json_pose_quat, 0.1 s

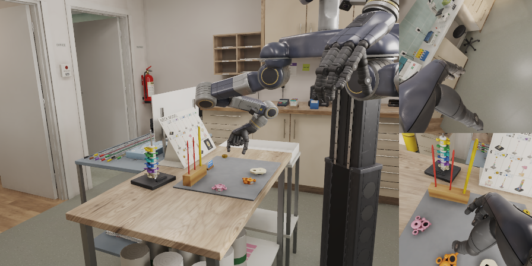R 128 -423 151, 37 21 -91, 50 -86 0, 40, tips 15 9 125, 15 85 126, 6 44 74, -10 40 66, -21 39 60. L 363 379 499, 0 0 -100, -100 0 0, 96, tips 15 12 123, 21 -106 124, 4 -106 125, -13 -107 122, -28 -104 102. Base. Camera 831 805 565, -38 -90 -23, -92 40 -4
{"right": {"position": [0.128, -0.423, 0.151], "rotation": [0.056, -0.943, -0.254, -0.210], "gripper": 0.040, "thumb": [0.015, 0.009, 0.125], "index": [0.015, 0.085, 0.126], "middle": [0.006, 0.044, 0.074], "ring": [-0.010, 0.040, 0.066], "little": [-0.021, 0.039, 0.060]}, "left": {"position": [0.363, 0.379, 0.499], "rotation": [0.001, 0.707, -0.707, 0.001], "gripper": 0.096, "thumb": [0.015, 0.012, 0.123], "index": [0.021, -0.106, 0.124], "middle": [0.004, -0.106, 0.125], "ring": [-0.013, -0.107, 0.122], "little": [-0.028, -0.104, 0.102]}, "base": [0.000, 0.000, 0.000]}

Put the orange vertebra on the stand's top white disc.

{"right": {"position": [0.101, -0.397, 0.103], "rotation": [0.072, -0.921, -0.323, -0.204], "gripper": 0.041, "thumb": [0.015, 0.008, 0.124], "middle": [0.006, 0.044, 0.075]}, "left": {"rotation": [0.000, 0.707, -0.707, 0.001]}}
